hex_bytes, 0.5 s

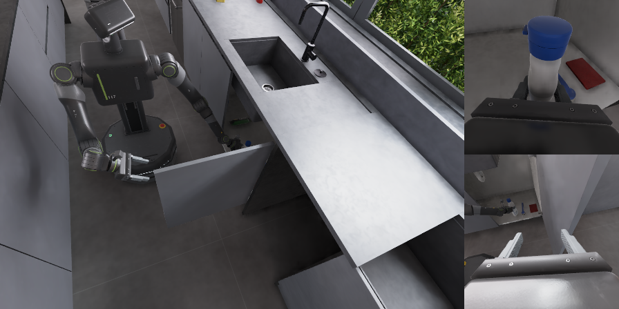R -251 925 535, 82 54 20, 22 1 -97, 80. L 306 1366 1015, 87 49 -5, -6 1 -100, 45. Camera 1675, 12 81 58, 99 -15 0

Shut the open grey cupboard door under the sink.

8008008008008008004597B3804829800800800A4E
